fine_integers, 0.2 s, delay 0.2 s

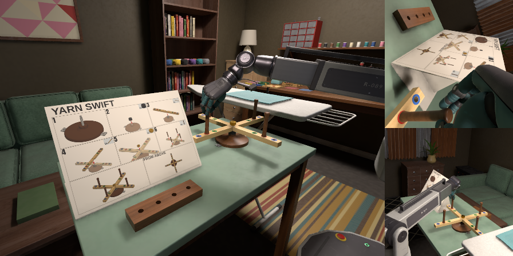R 633 397 181, 44 5 -90, -6 100 2, 15, tips 15 32 122, 24 62 123, 7 63 123, -8 30 70, -17 29 63. Base. Camera 68 926 400, 73 -58 -36, -62 -79 0
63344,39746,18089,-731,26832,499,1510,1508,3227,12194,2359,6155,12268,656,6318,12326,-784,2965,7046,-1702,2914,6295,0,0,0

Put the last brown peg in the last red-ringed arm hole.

63414,39666,17965,-720,26804,538,24,1508,3527,12094,2347,6076,12287,656,6118,12226,-814,2969,6987,-1641,3000,6389,5,-7,1
